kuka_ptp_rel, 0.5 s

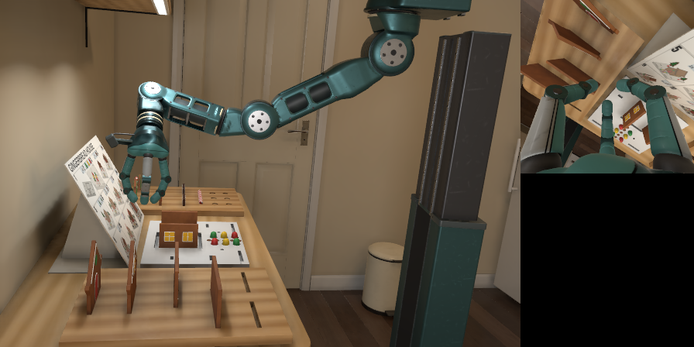R joints -3 53 52 53 -106 91, 617 142 203, 1 21 -98, 27 -94 -20, 33, tips 0 -25 152, 22 13 153, -21 12 152. Torso joints 788. Base. Camera 350 1161 513, 1 -97 -22, -100 -3 7

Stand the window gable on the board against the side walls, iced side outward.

PTP_REL {A1 -6.44, A2 4.08, A3 -6.34, A4 5.41, A5 -3.10, A6 -14.97}
GRIP(33.2)
